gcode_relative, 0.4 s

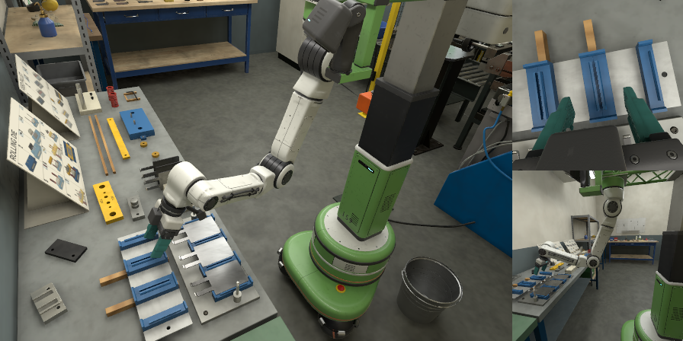R 891 77 92, 49 -1 -87, -2 -100 0, 65. Base. Camera 976 741 841, -41 -68 -61, -87 48 5

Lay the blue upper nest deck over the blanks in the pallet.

G91 G1 X10.6 Y-0.1 Z-18.3 A-0.2 B-0.5 C0.5 S65.3
